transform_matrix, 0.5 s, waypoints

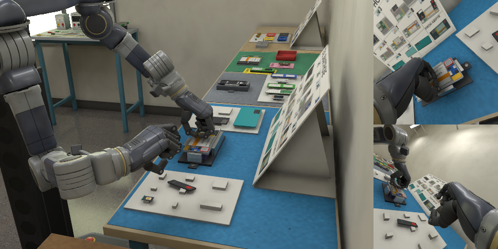R 477 -211 121, 43 64 -64, 36 53 77, 18, tips 17 24 107, 17 70 108, 6 44 74, -10 40 66, -22 39 59. L 464 39 39, 1 0 -100, -100 -1 -1, 0, tips 18 -39 105, 19 -54 107, 6 -43 74, -10 -40 66, -21 -39 59. Base. Camera 749 -922 528, -29 87 -40, 95 30 -4
right matrix: -0.830 0.360 0.425 0.477 0.557 0.530 0.639 -0.211 0.005 0.768 -0.641 0.121; gripper: 0.018; thumb: 0.017 0.024 0.107; index: 0.017 0.070 0.108; middle: 0.006 0.044 0.074; ring: -0.010 0.040 0.066; little: -0.022 0.039 0.059
left matrix: 0.007 -1.000 0.006 0.464 -1.000 -0.007 -0.003 0.039 0.003 -0.006 -1.000 0.039; gripper: 0.000; thumb: 0.018 -0.039 0.105; index: 0.019 -0.054 0.107; middle: 0.006 -0.043 0.074; ring: -0.010 -0.040 0.066; little: -0.021 -0.039 0.059
base: 0.000 0.000 0.000

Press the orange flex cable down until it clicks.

right matrix: -0.830 0.360 0.425 0.477 0.557 0.530 0.639 -0.211 0.004 0.767 -0.641 0.121; little: -0.021 0.039 0.059
left matrix: 0.008 -1.000 0.012 0.463 -1.000 -0.008 0.004 0.040 -0.004 -0.012 -1.000 0.027; gripper: 0.001; thumb: 0.017 -0.038 0.106; index: 0.019 -0.055 0.108; middle: 0.007 -0.044 0.074; ring: -0.010 -0.041 0.066
